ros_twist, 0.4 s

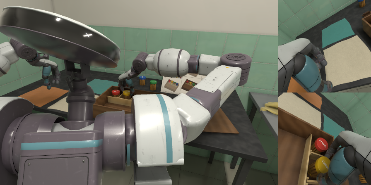R 753 -140 865, 11 -10 -99, 69 73 0, 30, tips 21 24 153, 22 92 154, 9 56 78. L 680 277 958, 0 0 -100, -98 20 0, 48, tips 21 -24 153, 30 -92 154, 6 -92 154. Base. Camera -237 -115 1334, 90 -9 -43, -9 -100 3

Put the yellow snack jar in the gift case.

right_twist: {linear: {x: 0.002, y: 0.000, z: -0.012}, angular: {x: 0.00, y: 0.00, z: 0.00}}
right_gripper: {position: 0.015}
right_thumb: {thumb_x: 0.000, thumb_y: 0.000, thumb_z: 0.000}
right_index: {index_x: 0.000, index_y: 0.000, index_z: 0.000}
right_middle: {middle_x: 0.000, middle_y: 0.000, middle_z: 0.000}
left_twist: {linear: {x: 0.000, y: 0.000, z: 0.000}, angular: {x: 0.00, y: 0.00, z: 0.00}}
left_gripper: {position: 0.048}
left_thumb: {thumb_x: 0.000, thumb_y: 0.000, thumb_z: 0.000}
left_index: {index_x: 0.000, index_y: 0.000, index_z: 0.000}
left_middle: {middle_x: 0.000, middle_y: 0.000, middle_z: 0.000}
cmd_vel: {linear: {x: 0.000, y: 0.000}, angular: {z: 0.000}}
